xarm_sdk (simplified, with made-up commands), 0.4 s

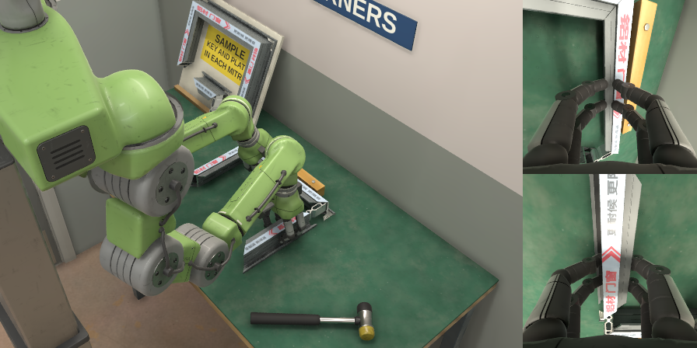R 456 -89 26, 1 0 -100, -4 100 0, 14, tips 18 -13 146, 18 17 145, -18 16 146, -18 -15 146. L 562 90 55, 44 0 -90, 90 1 44, 5, tips 19 11 147, 18 -11 146, -18 -12 147, -18 10 146. Base. Camera -202 -809 1119, 47 57 -68, 77 -63 0
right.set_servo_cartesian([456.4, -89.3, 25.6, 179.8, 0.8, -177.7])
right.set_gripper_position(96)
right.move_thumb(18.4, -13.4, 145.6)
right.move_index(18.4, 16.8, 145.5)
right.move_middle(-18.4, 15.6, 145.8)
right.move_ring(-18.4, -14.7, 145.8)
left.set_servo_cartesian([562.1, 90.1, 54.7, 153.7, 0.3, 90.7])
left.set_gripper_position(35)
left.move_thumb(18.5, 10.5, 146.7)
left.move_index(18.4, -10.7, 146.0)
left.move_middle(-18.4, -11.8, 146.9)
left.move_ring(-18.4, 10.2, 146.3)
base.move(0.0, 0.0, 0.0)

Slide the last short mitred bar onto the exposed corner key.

right.set_servo_cartesian([443.1, -88.4, 22.9, 179.8, 0.1, -175.7])
right.set_gripper_position(0)
right.move_thumb(17.9, 11.4, 131.8)
right.move_index(18.4, -18.4, 125.5)
right.move_middle(-19.4, -21.0, 124.9)
right.move_ring(-18.4, 20.9, 124.5)
left.set_servo_cartesian([564.1, 91.6, 35.6, 154.8, 0.1, 90.2])
left.set_gripper_position(0)
left.move_index(18.4, -10.7, 149.1)
left.move_middle(-18.4, -8.7, 145.8)
left.move_ring(-18.4, 7.2, 147.3)
base.move(-0.3, 0.0, 0.0)
